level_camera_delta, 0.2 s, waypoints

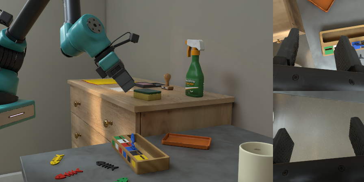R -319 53 574, 45 89 1, 65 -32 -69, 94. L -26 98 821, 62 79 7, 7 3 -100, 60. Camera 279, 0 14 99, 100 -1 0

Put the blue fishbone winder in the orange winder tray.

R500500500500500500500 L493508453499488497493
